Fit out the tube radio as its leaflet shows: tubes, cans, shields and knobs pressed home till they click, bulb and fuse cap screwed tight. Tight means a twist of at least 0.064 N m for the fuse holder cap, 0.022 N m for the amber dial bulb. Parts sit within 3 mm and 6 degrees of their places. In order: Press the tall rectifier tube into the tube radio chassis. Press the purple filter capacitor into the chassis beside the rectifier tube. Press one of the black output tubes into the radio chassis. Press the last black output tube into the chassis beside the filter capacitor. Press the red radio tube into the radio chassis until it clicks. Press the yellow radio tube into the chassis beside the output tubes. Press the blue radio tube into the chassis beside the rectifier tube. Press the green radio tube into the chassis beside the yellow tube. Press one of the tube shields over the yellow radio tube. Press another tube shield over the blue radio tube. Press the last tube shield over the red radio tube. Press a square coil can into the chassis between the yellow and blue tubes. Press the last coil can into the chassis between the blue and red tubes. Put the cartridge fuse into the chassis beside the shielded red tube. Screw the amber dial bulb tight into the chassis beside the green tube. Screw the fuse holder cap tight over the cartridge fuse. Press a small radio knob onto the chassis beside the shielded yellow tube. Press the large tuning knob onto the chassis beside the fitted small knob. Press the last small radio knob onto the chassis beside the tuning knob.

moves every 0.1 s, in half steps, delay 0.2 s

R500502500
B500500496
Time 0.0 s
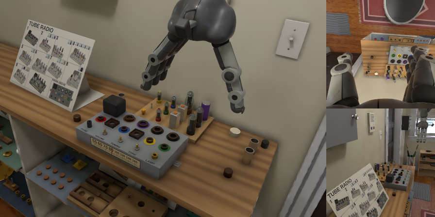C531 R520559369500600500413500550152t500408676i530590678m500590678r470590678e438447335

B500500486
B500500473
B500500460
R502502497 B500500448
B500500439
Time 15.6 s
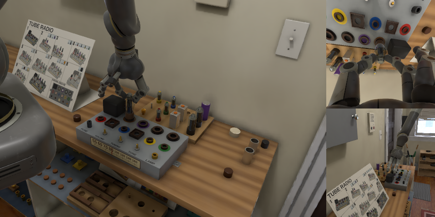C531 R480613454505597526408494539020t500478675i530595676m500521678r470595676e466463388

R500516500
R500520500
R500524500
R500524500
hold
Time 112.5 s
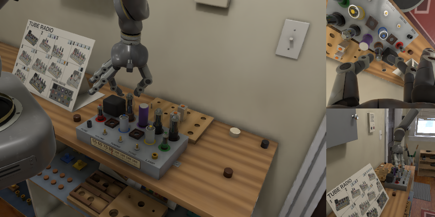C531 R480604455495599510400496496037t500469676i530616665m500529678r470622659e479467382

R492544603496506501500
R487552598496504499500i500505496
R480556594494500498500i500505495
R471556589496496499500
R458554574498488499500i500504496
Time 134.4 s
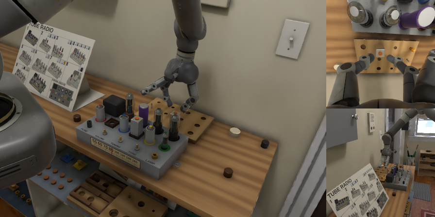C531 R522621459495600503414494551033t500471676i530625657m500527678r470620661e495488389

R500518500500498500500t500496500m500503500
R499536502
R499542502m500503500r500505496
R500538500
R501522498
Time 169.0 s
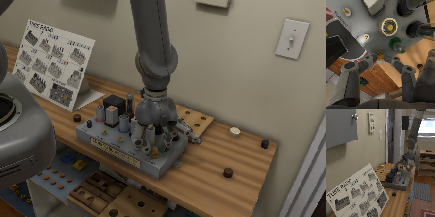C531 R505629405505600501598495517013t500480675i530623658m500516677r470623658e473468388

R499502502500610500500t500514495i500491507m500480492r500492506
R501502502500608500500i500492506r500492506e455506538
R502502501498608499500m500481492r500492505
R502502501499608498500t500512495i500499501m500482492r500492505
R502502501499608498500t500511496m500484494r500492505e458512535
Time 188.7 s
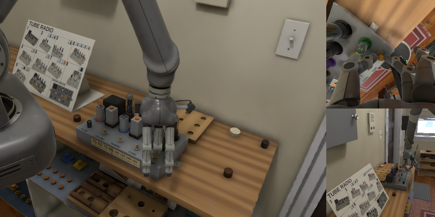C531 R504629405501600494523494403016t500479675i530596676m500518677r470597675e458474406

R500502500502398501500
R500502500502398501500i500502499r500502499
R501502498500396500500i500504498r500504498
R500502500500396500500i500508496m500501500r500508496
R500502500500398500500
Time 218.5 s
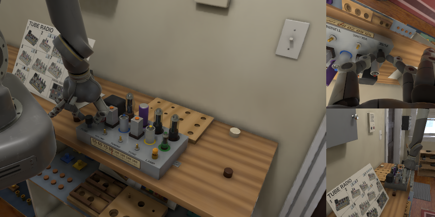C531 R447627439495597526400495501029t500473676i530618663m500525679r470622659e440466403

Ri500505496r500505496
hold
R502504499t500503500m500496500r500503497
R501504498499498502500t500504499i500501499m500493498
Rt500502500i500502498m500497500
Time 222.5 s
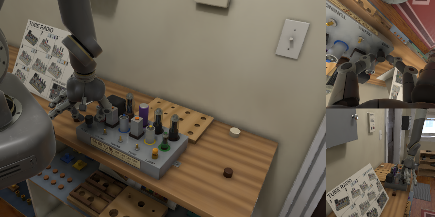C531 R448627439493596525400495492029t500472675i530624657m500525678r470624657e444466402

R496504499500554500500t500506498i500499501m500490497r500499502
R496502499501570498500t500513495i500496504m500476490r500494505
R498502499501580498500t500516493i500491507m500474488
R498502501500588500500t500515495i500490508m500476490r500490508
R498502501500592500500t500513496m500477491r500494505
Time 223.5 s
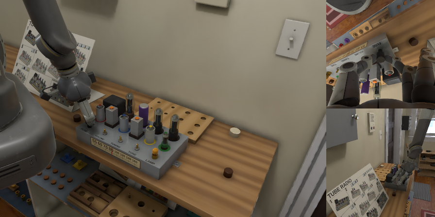C531 R447628439522597513467494594019t500478675i530609670m500520677r470609670e409470405

R502502499500500500500m500484494r500495503
Rt500508498m500485495r500495503
Rt500505499m500490497
R502502499500500500500t500502499m500497499r500501499
Rt500499500m500501500r500503498
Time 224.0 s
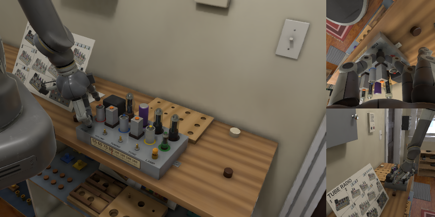C531 R446628440524597510481494598020t500477675i530607671m500520677r470603673e407470405

R502502499500492500500t500498500m500502500
R502502499500474500500t500498500
R502502499500446500500
R503502497500422500500
R503502497500412500500
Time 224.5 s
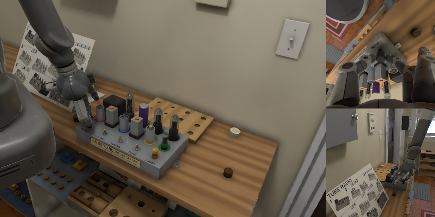C531 R447628439522596515461495592025t500475675i530607671m500523678r470606671e411469405

R501502496500410500500
R501502496500412500500
R502502499499414502500m500499499
R504502499499418502500
R506502502501424502500i500504497m500501500r500505497
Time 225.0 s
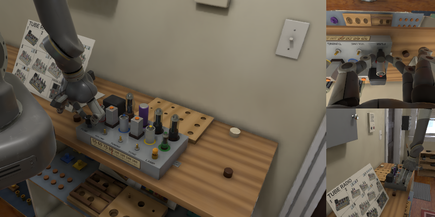C531 R447628439506597525408496539026t500474675i530607671m500523678r470606671e431466404

R502502501501448502500i500506496r500506496
hold
Rr500503498
R500504500500500500500i500501499r500502498
Rt500499500i500505496m500501500r500506495
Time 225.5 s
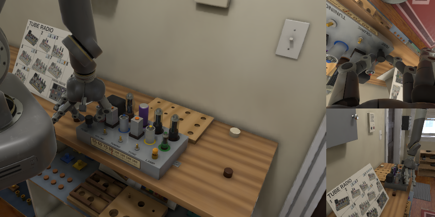C531 R447627439493596526400495493026t500474675i530613667m500524677r470611667e445466402

Rt500500501i500512490m500500501r500513490
Rt500502500i500512490m500495499r500511491
R498504499500498500500t500512496i500506495m500481493r500502498
R498504499500518500500t500522491i500497502m500466484r500495504
R499504498500550500500t500523490i500492506m500465483r500493506
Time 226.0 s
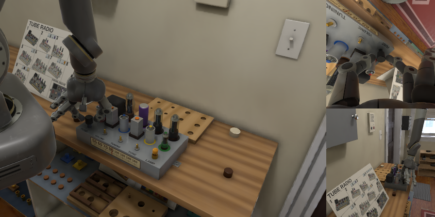C531 R447628439493596526400495492025t500475675i530622659m500523678r470623659e445466402

R496502499500568500500t500516494i500492506m500473489r500493505
R496502499500578500500t500512496i500492506m500478492r500494504
R498502499500588500500i500492505m500479492
R498502501499592498500t500511496i500492505m500479492r500495503
R498502501499592498500i500492505m500480492r500495503
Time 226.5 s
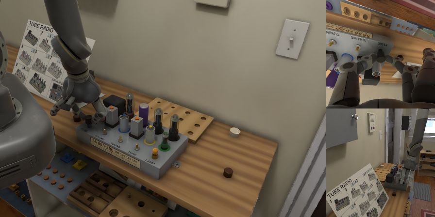C531 R447628439507596526412494547020t500478674i530613666m500521677r470609669e427466404

R497502503501592498500t500510497i500492505m500481493r500495503
R499502504501588498500t500509497i500492505m500482493r500495502
R499502502500556500500i500492504r500496502
Rt500509497m500483494r500496502
Rt500509497m500484494r500495502
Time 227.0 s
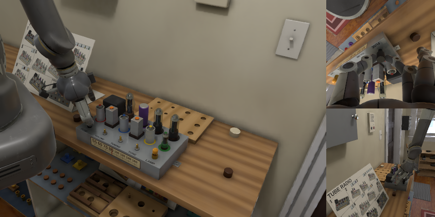C531 R446628439524597511477494597020t500477675i530601674m500521677r470602673e407470405

Ri500497501m500485495r500496502
R502502501499500498500t500506498m500488496r500498501
R502502501t500502499i500499500m500495498r500502499
R502502501500502500500t500499500i500502499m500501500r500503499
R502502499500494500500t500498500m500502500
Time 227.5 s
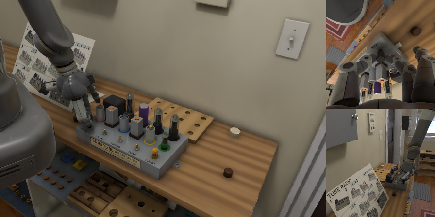C531 R447628440524596510481495598021t500477675i530595676m500521677r470598675e406471405

R502502499500480500500m500502500
R501504498500452500500
R501504496500424500500
R503502497501414502500t500499500i500507497r500505497
R503502497501412502500i500513493m500501500r500512493
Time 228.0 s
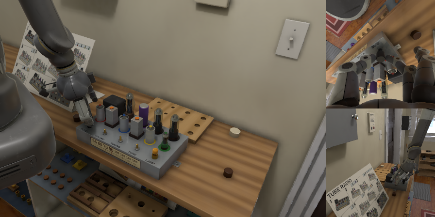C531 R447628439521596516456495590025t500475675i530597675m500524677r470601674e413469405

R503502497500412500500i500513493r500511493
R502502499500412500500t500499500r500508495
R504502499499416502500i500511493r500507494e590488480
R506502500499424502500t500499501i500511492r500510492
R504502501501444502500t500499501i500511491m500501501r500509492
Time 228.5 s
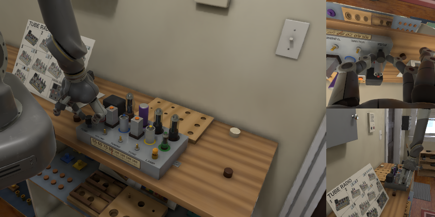C531 R447628439503597526404496526027t500474675i530610668m500525677r470612667e435466404

R502502501501474502500r500508493
Rt500499500i500505496r500505496
Ri500508493
Rr500502499
Rt500503499i500504496m500495498
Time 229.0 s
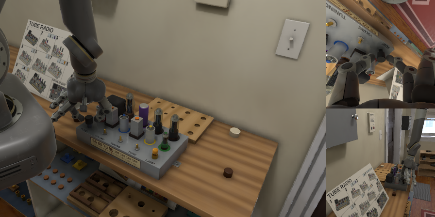C531 R448628439493596526400495492030t500473676i530619662m500526678r470624658e445466402

R498502499500498500500t500511497i500498502m500483494r500497503
R496502499500514500500t500503499i500499500m500495498r500499500
R498504499500544500500t500511497i500496503m500483494r500498502
R496504499500564500500t500516494i500493506m500472488r500495504
R496502499498576499500i500492506r500492506
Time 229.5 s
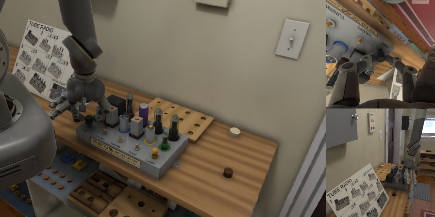C531 R447628439495596526400494502022t500476675i530623659m500522677r470622659e440466403

R498502499498586499500t500517494i500492506
R498502499501592498500t500515494i500492506m500476490r500492506
R498502501501592498500t500513495i500492505m500478491r500492505
R498502501501592498500t500511496i500492505m500480492r500492505
R499502502501590498500t500510496i500492505m500481493r500492505
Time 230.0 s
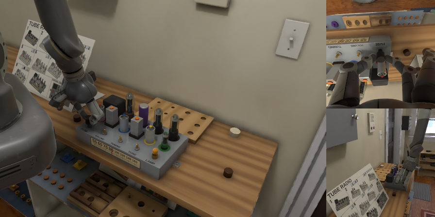C531 R447628439515597522431494573019t500478675i530613666m500520677r470613666e418468405

R499502502500562500500t500509497i500492505m500482494r500492505
R499502502498524499500i500492505r500492505
Ri500493504m500483494r500492504
Rt500509497i500496502m500484494r500494503
Rt500508497m500486495
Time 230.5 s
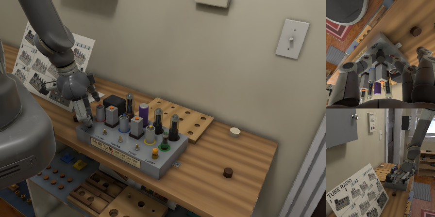C531 R447628440524597510481495598020t500477675i530600674m500520677r470601674e407471405

R502502499500502500500t500504499i500501500m500494498r500501500
Rt500499500i500502499m500501500r500503499
R502502499500494500500t500498500m500501500
R502502499500484500500t500498500m500501500
R502502499500460500500
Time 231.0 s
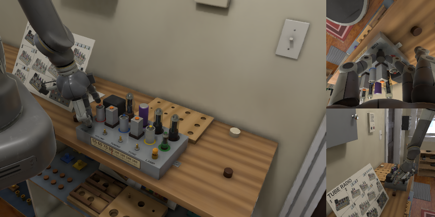C531 R447628439524597510481495598023t500476675i530599675m500522677r470599675e407471405

R501502498500430500500t500499500
R501502496502414501500
R503502495502412501500
R503502497499412502500
R502504499499412502500
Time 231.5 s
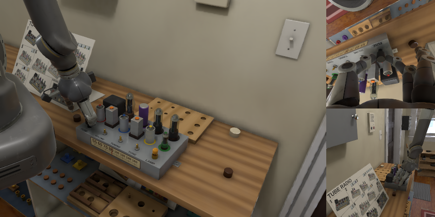C531 R447628439514596523425495566026t500474675i530599675m500524678r470600674e421467405

R504502499499416502500
R504502499501422502500i500505497m500501500r500505497
R504502501502436501500
R502502501500468500500i500507496r500507496
R500502500499492502500t500499500i500508495r500508495
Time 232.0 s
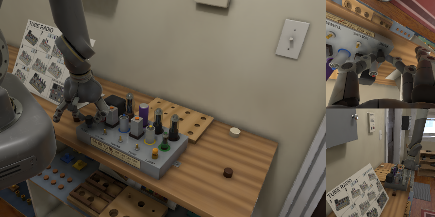C531 R447628439496596526400495502026t500474675i530601673m500523677r470602673e443466402

Ri500510494r500510494
Ri500513491m500501500r500512491
R500504500500500500500i500515488m500499500r500515488
R498504499500498500500t500508498i500508494m500487496r500508493
R498504499500508500500t500501500i500507494m500499500r500509492
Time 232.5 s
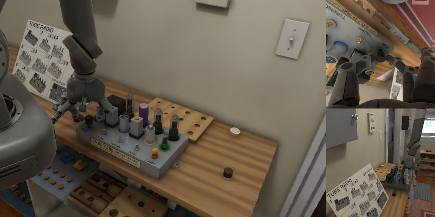C531 R448628439493596525400495493028t500474675i530615665m500524678r470616665e446466402

R499504498500538500500t500510497i500499501m500484495r500504497
R498502499500562500500t500517494i500495504m500473488r500499501
R496502501501574498500t500517493i500492507m500470486r500494505
R498502501501584498500t500517494i500493506m500472488r500491507
R498502501500590500500t500515495i500494504m500476490r500491507
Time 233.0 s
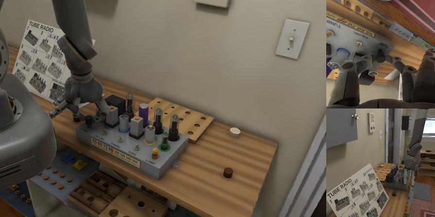C531 R447628439503596526406494533019t500478674i530616665m500520677r470619662e433466404

R499502502500592500500t500513495i500495504m500478491r500493505
R499502502499592498500t500512496i500497502m500479492r500495503
R499502504499592498500t500510497m500481493r500497502
R499502504501572498500t500509497m500482494r500497502
R501502502501532498500t500509497i500498501m500484494r500495503
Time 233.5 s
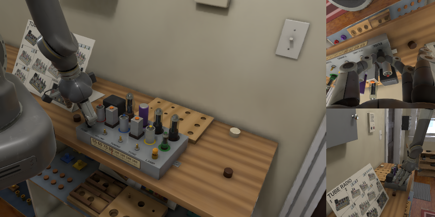C531 R447628439521597515458495591019t500478675i530608670m500520677r470608670e410470405

Rt500508497m500486495r500497502
Rt500507498i500497502m500487496r500498501
R502502499500498500500i500497502m500488496r500498501
Rt500506498i500497502m500489496r500499501
Ri500499500m500490496r500498501
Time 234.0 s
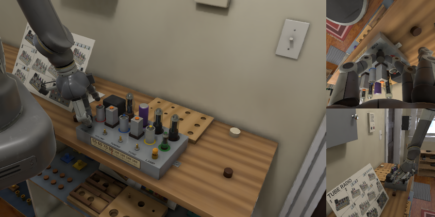C531 R446628440524596510481494598020t500477675i530606672m500520677r470604672e406471405

Rt500503499m500495498r500499500
R502502499500500500500t500501500i500502499m500499500r500500499
R502502499500496500500t500498500m500501500r500502499
R502502499500486500500t500497500m500502500
R502504499500464500500
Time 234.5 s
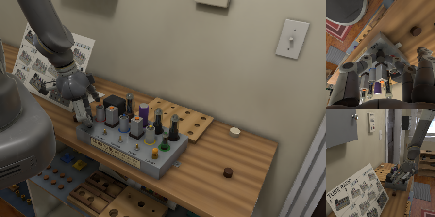C531 R446628439524596510481494598022t500477675i530606671m500522678r470603673e406471405

R503504497500436500500
R503502497500416500500
R503502497500412500500
R502502499499412502500
R502502499499412502500
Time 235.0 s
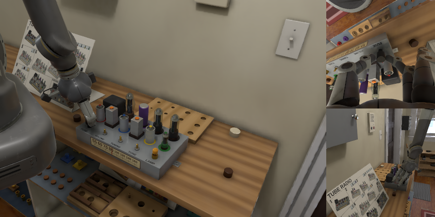C531 R447628439516596521433495574027t500474675i530606672m500524678r470605672e420467405

R504502499499414502500
R502502499501420502500i500503498m500501500r500503498
R502502499502432501500i500507495r500508494
R502502501500460500500t500499500r500510493
Ri500508494r500511492
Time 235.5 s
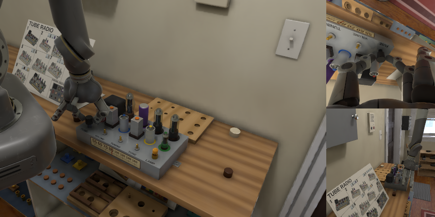C531 R447628439496596526400495504027t500474675i530607671m500524678r470606672e443466402

R500502500i500509493m500501500r500512491
Ri500510492r500510492
Rt500503501i500510492m500497501r500508493
R500504500499498502500t500503499i500505495m500494498r500503497
R498504499500504500500t500513496i500499500m500479493r500498501
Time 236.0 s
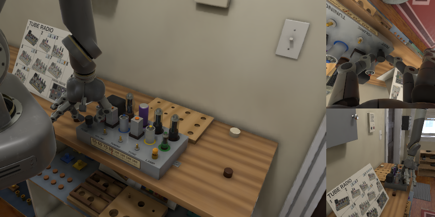C531 R448628439494597525400495493029t500473675i530620661m500525678r470622660e446466401

R498504499500530500500t500504499i500501499m500494498r500500499
R496502499500556500500t500511497i500501499m500480493r500496504
R496502499500568500500t500514495i500498501m500475490r500493505
R498502499501580498500t500514495i500494505m500477491
R498502501501590498500i500493505m500479492r500492506
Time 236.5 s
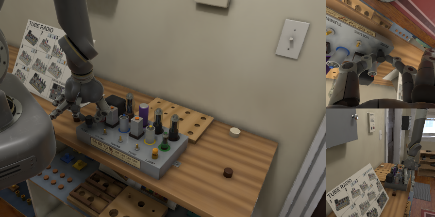C531 R447628439500597526402494521020t500477675i530619662m500521677r470622659e436466404

R498502501501592498500t500510497i500496503m500481493r500492505
R499502502501592498500t500509497i500497502m500483494r500492505
R499502504500592500500t500507498m500485495r500492505
R499502504500580500500m500486495r500492505
R501502502499544498500t500506498i500499500m500487496r500492504
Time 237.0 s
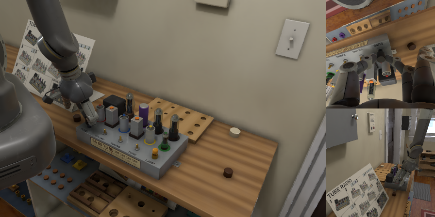C531 R447628439520597517453494588020t500478675i530608670m500521677r470608669e412469405

R502502501499512498500t500506498i500498501m500489496r500492504
Rt500505498i500497502r500493504
Rt500504499i500495503m500491498r500495503
Rt500503499i500497502m500494498r500498501
R502502501500500500500t500501500i500500499m500499500r500502499
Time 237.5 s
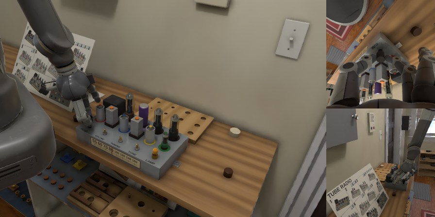C531 R446628440524597510481495598021t500477675i530606671m500521677r470598675e406471405

Rt500499500i500503498m500501500r500503498
R502504499500490500500t500498500m500502500r500503498
R502504499500470500500t500498500m500502500
R503502497500442500500
R503502497500420500500
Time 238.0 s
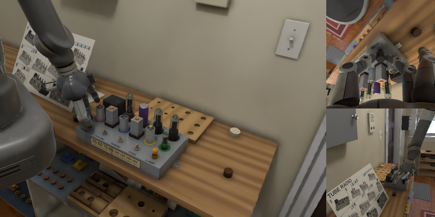C531 R447628440523596512471495596025t500475675i530607671m500523678r470599674e408470405

R503502497500412500500t500499500i500507496m500501500r500510495
R503502497499412502500t500499500i500510493m500501500r500512493
R502502499501412502500r500512493
R502502499501414502500t500499500i500507494m500501500r500511493
R502502499499420502500i500507494r500509494
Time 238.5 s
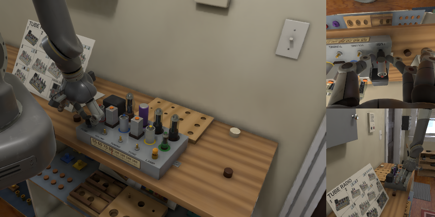C531 R447628439507596525411495545028t500474676i530615665m500525678r470610668e429467404

R504502499499428502500t500499500i500507494r500509494
R504502499502452501500i500506495r500508494
R502502501502480501500r500506495
Ri500502498
hold
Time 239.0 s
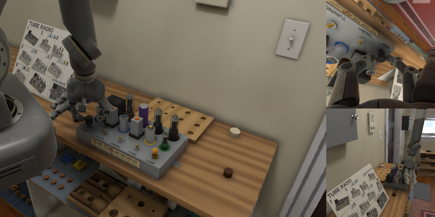C531 R447628439493596526400495492030t500473676i530623658m500525678r470623658e446466402

Rt500501500i500501499m500498500
Rt500504499i500500501m500494498
R498504499500498500500t500501500i500501500m500499500
R498504499500518500500t500505499i500499501m500492498
R498502499499548502500t500513496i500495504m500478492r500499500
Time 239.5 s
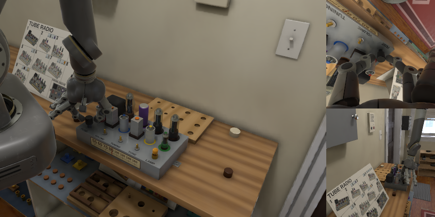C531 R447628439493596526400495492025t500474675i530625657m500523677r470621660e447466402

R496502499500564500500t500522491i500492507m500465483r500496504
R498502499499576498500i500491507m500469485r500492507
R498502499498586499500t500515495i500490507m500475490r500489508
R498502501500592500500t500509497i500490507m500484494r500491506
R499502502501592498500t500508498i500492505m500485495r500493505
